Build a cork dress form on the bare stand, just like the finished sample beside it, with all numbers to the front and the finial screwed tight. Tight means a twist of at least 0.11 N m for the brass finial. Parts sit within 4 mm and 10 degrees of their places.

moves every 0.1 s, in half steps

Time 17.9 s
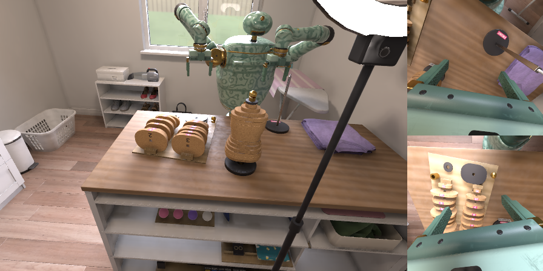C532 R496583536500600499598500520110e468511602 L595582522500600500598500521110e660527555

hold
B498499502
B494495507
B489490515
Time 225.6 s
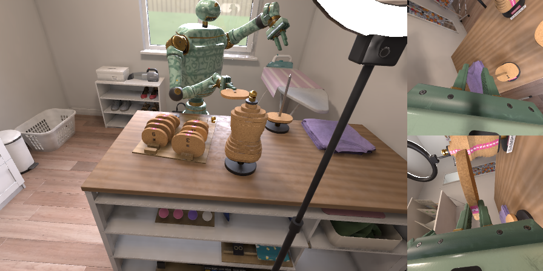C532 R551606542545500411500600500016e462618556 L604542534525570433458570558029e597518642

B521521497
B521520497
B520518497
B519517498
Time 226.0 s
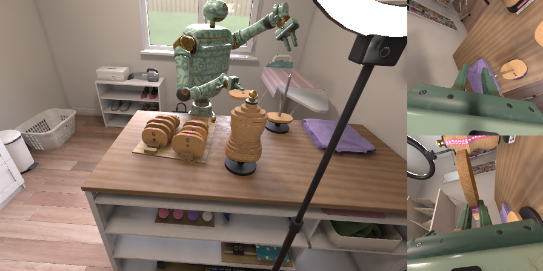C532 R562606541544500410500600500016e474618556 L615542532524570433458570558029e609518640

B518517498
B516516498
B515515498
B514514498
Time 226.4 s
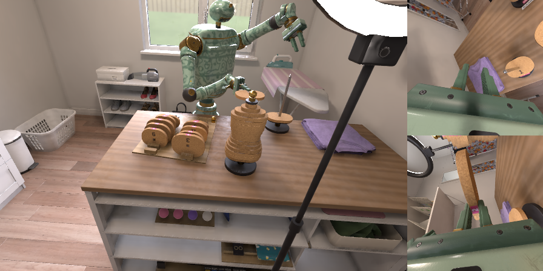C532 R571606540543500410500600500016e483618555 L624542531524570433459570558029e619518639

B513512498
B512511498
B511510498
B510509498
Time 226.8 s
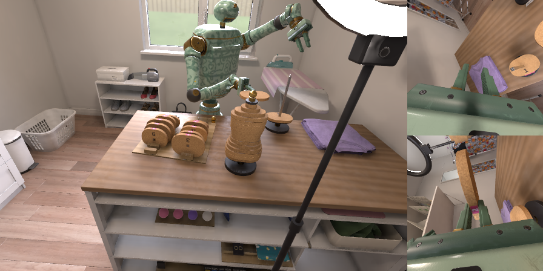C532 R577606539543500410500600500016e489618555 L630542530523570432459570558029e626518637

B509508499
B507507499
B505505499
B504504500
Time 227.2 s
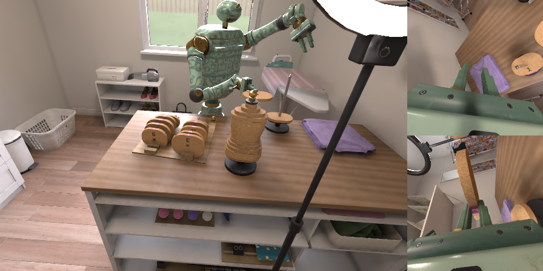C532 R580606538543500410500600500016e493618554 L633542529523570432459570559029e630518637

B503503500
B502502500
hold
hold
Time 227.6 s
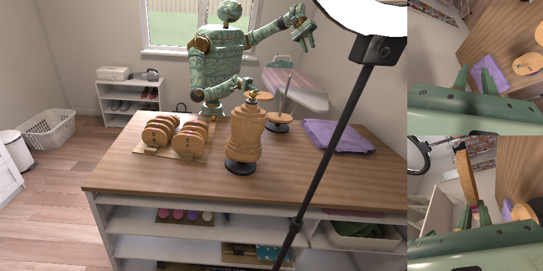C532 R581606538543500410500600500016e495618554 L634542529523570432459570559029e632518636

hold
L520498494
L542496486
L550494481
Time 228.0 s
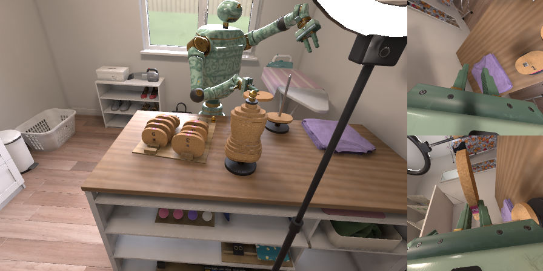C532 R581606538543500410500600500016e495618554 L640542527523570433459570559029e632520635

L544494481
L527496488
hold
hold
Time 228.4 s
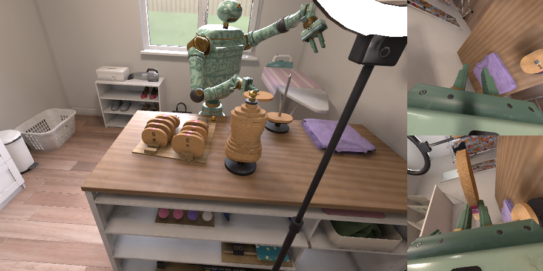C532 R581606538543500410500600500016e495618554 L645541525523570432459570559029e630522632

hold
R510472492500502500500
R524444482500504500500
R536422479500506500500
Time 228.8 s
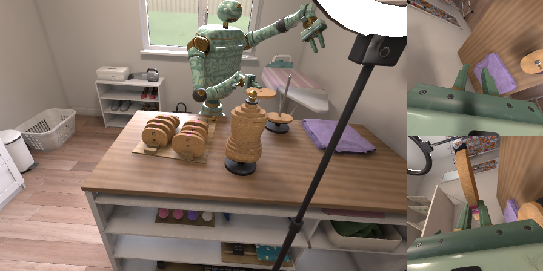C532 R584598535541501409499600501016e498617554 L645541525523570432459570559029e630522632

R544410481500506500500e575478490
R549404485500506500500e587470493
R552402493498506499500e591468502
R554406507498508499500e596466515
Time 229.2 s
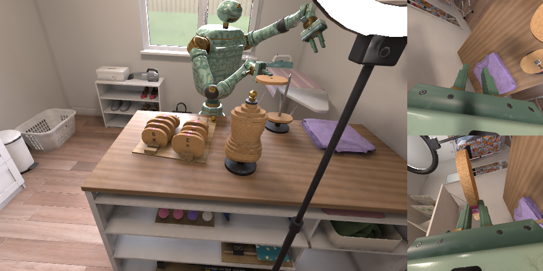C532 R595578533536501407500600501016e516612553 L645541525523570432459570559029e630522632

R561414521498508499500e603462525
R575430534498508499500e604458537
R586452542498506499500e598456545
R591476546498506499500e586458553
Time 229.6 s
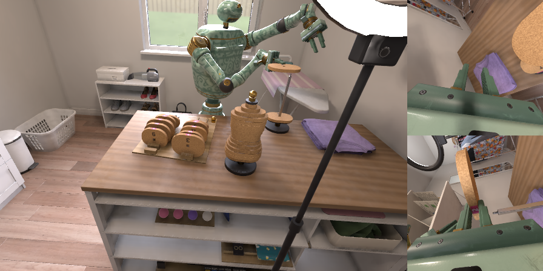C532 R612565540530500404500600500016e538603561 L645541525523570432459570559029e630522632

R587498544500506500500e573464553
R566520534
R543532522
R518526508498500499500
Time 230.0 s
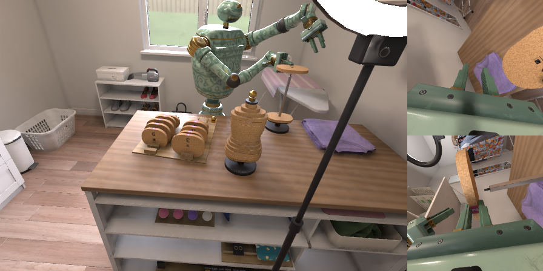C532 R624569546527500404500600500016e549598571 L645541525523570432459570559029e630522632

R504510502
hold
hold
R501512503
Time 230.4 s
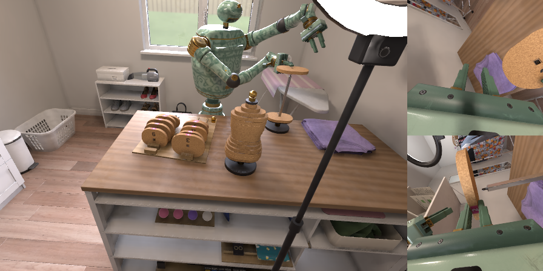C532 R625570546527500404500600500016e549598571 L645541525523570432459570559029e630522632

R503524503
R501528503
R499524502
R499520502
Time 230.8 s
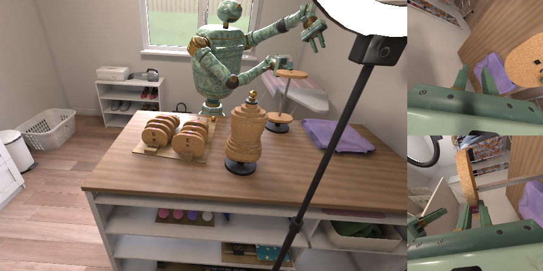C532 R625576547527500404500600500016e548600572 L645541525523570432459570559029e630522632

R499518502
hold
hold
R500508500
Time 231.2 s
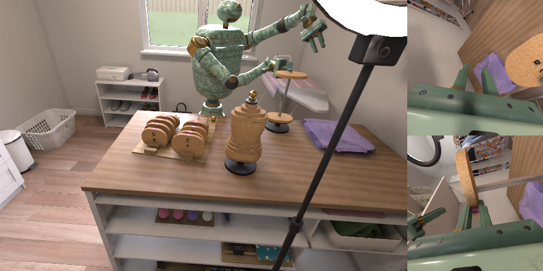C532 R625577547527498404500600498016e547601572 L645541525523570432459570559029e630522632

hold
R502502501503498499510
hold
hold
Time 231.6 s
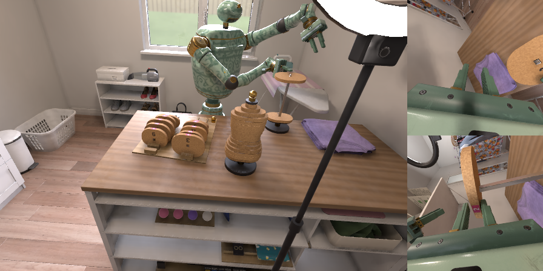C532 R625578547527500404500600500026e547602572 L645541525523570432459570559029e630522632

R499496502
R498496504
R498498504500500500482
hold
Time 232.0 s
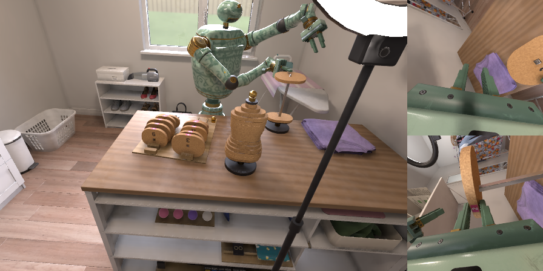C532 R625579547527500404500600500015e547602572 L645541525523570432459570559029e630522632

hold
R497498501500500500500
hold
hold
R500496500
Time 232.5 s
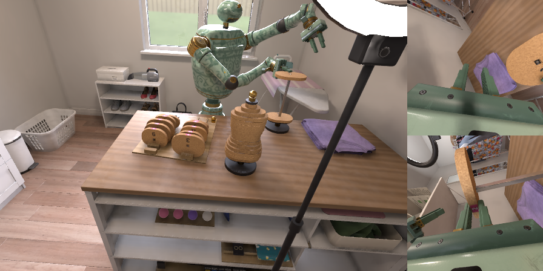C532 R625578547527500404500600500016e547602572 L645541525523570432459570559029e630522632

R503494499
hold
hold
R500500500
R500502500
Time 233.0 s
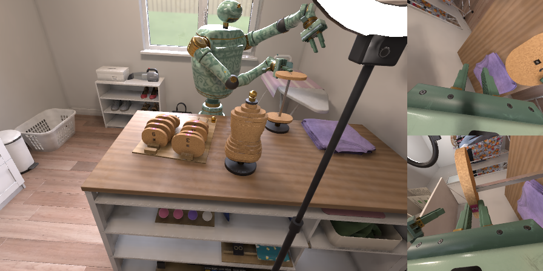C532 R625578547527500404500600500016e548601573 L645541525523570432459570559029e630522632

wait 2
R500500500
hold
R500504500
R500530500
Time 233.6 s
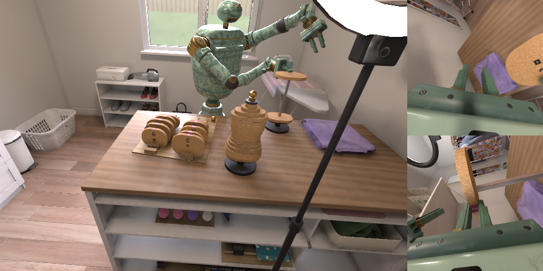C532 R625578547527500404500600500016e548602573 L645541525523570432459570559029e630522632

R500560500
R500584500e480526504
R500596500e480524506
R500606500e482526511
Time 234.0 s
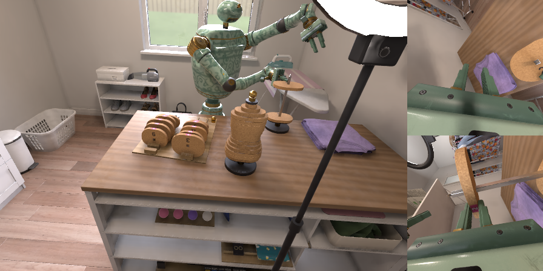C532 R625595547527499404500600500016e544607574 L645541525523570432459570559029e630522632

R500606500e486524516
R501608498
R501606498
R503602499
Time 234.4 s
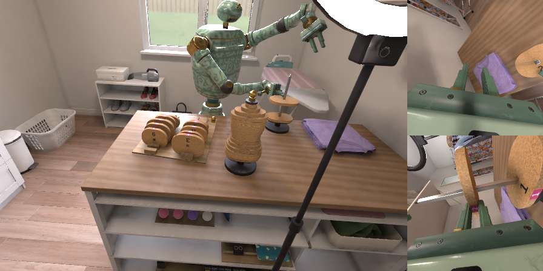C532 R625618547527499404500600499016e541611579 L645541525523570432459570559029e630522632

R503592499
R501574498
R501550498503500499510
R501526498503500499506
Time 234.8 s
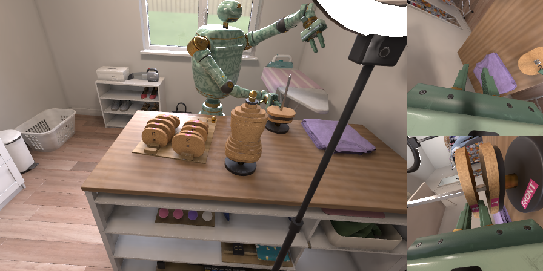C532 R625634547527499404500600499026e543613585 L645541525523570432459570559029e630522632

R502508501
hold
hold
hold
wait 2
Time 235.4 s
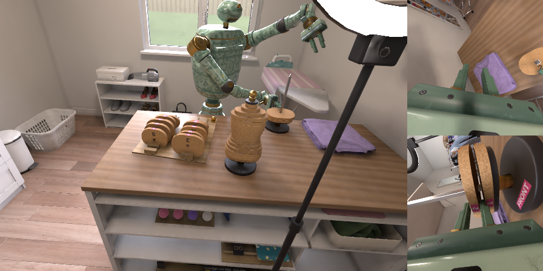C532 R626635547527500404501600500022e543612585 L645541525523570432459570559029e630522632

R490498517499498502500
R481494531
R474478537503498499500e473520488
R470462526505498498500
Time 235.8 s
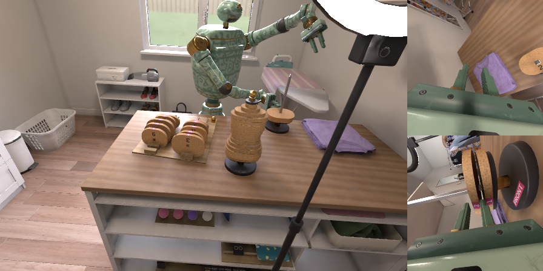C532 R622634552528502404500600502023e539616584 L645542525523570432459570559029e630522632

R452452494514500498500
R434456457524502496500
R424466435530504496500
R424470426533504495503e429512443
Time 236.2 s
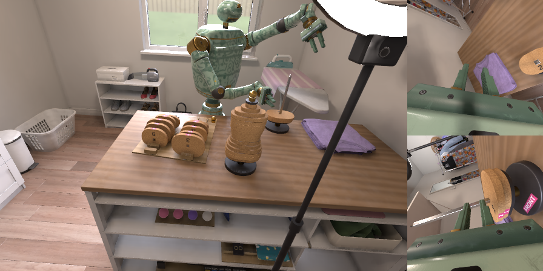C532 R610625545528517406502598518022e526620574 L645541525523570432459570559029e630522632

R422472425535502496500e429506448
R421472427533502495503e432504456
R421476428533504495500e437502465
R421478428533504495500e441500471
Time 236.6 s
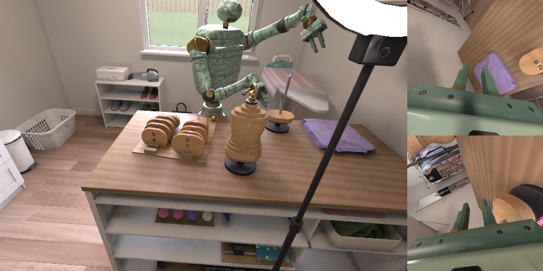C532 R594620530528539412505590542026e512621564 L645541525523570432459570559029e630522632

R420478430533502495500e444498474
R417480431533502495500e445496477
R416482433530502496500e448492479
R416484438530502496503e450490479
